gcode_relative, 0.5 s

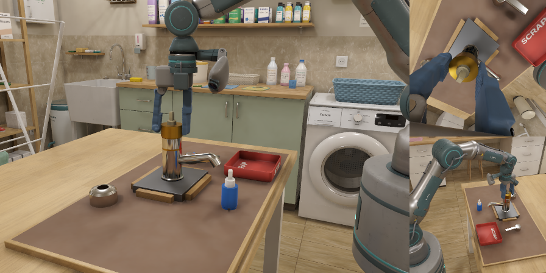R 529 357 158, 0 1 -100, -84 -55 0, 52. Camera 49 972 354, 54 -80 -26, -83 -56 1

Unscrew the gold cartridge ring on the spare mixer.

G91 G1 X15.9 Y-9.8 Z2.0 A0.3 B-0.2 C42.8 S42.0
